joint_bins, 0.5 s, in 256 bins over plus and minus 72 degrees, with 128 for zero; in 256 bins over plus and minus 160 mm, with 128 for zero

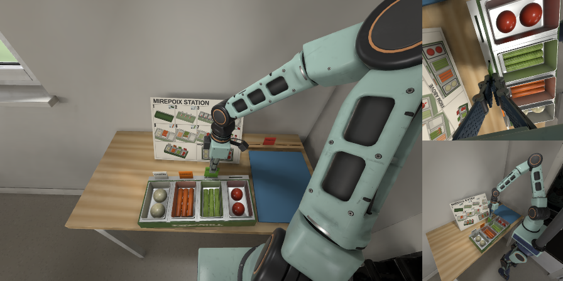R joints 36 35 59 127 -38 37 -42, 391 124 988, -1 13 -99, -100 -1 1, 3. Torso joints 444. Base. Camera -1 134 1579, 67 -1 -74, -1 -100 0

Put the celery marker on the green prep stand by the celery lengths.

126 129 125 128 126 126 129 0 128 128 128 128
